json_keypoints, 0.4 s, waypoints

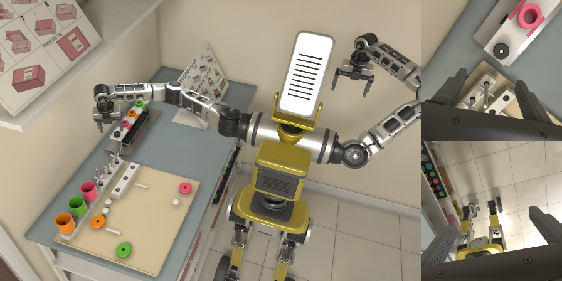R 365 -171 415, 0 0 -100, 0 -100 0, 110. L 28 754 185, 9 4 -100, 48 -88 0, 74. Base. Camera -914 -35 1250, 68 23 -70, 34 -94 2
{"right": {"points": [365.5, -170.8, 535.0, 365.5, -105.7, 415.1, 365.5, -235.7, 415.0]}, "left": {"points": [17.7, 748.2, 304.2, 50.5, 712.2, 184.8, 5.5, 794.9, 184.6]}, "base": [0.0, 0.0, 0.000]}

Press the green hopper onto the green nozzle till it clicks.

{"right": {"points": [365.6, -171.8, 535.0, 365.6, -106.8, 415.0, 365.6, -236.8, 415.0]}, "left": {"points": [-73.7, 723.7, 303.0, -22.9, 717.1, 184.7, -103.8, 765.4, 184.8]}, "base": [-0.1, 0.0, 0.000]}
